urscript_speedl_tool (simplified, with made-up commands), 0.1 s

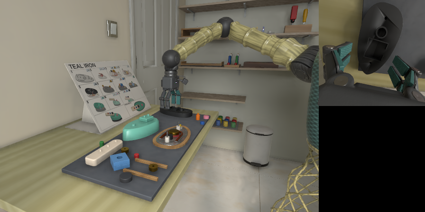R 57 254 991, 1 100 0, -54 0 -84, 101. Camera 306, 0 25 97, 100 0 0

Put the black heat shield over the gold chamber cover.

speedl(in_tool([0.004, 0.008, 0.016, 0.00, 0.00, 0.00]), a=5)
rq_move(25)
